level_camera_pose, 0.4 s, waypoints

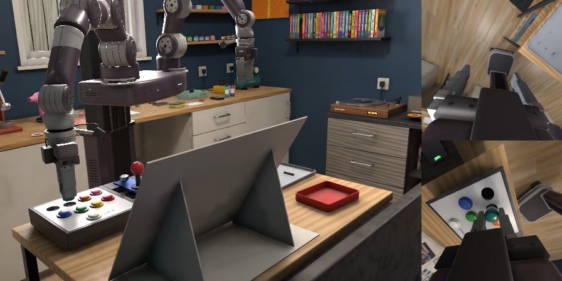R -359 360 938, 0 100 -1, -55 1 84, 32. L 131 176 1623, 0 100 0, -39 0 -92, 94. Base. Camera 1263, -1 25 97, 100 3 0
R410590485500600499445501584032 L533544656500600500461500408094 B500500500

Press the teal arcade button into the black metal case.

R410591484500600499445501584000
